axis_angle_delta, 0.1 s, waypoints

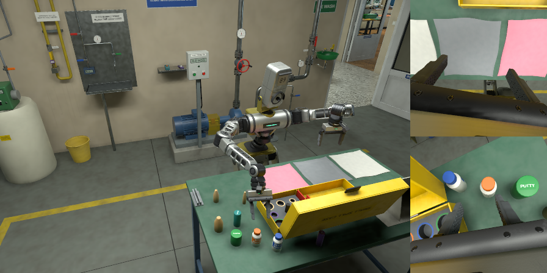R 678 -340 126, 54 -10 -84, -18 -98 0, 60. L 391 221 252, 0 0 -100, -21 -98 0, 110. Base. Camera 1452 -807 1037, -84 23 -49, 27 96 -2

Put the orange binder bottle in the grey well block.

right position: 1.3 -2.6 -0.5; rotation: -0.16 -0.86 -0.48 2.9; gripper: 5.9
left position: 0.0 -0.1 0.0; rotation: -1.00 0.02 0.05 0.3
base: 0.0 0.0 0.0
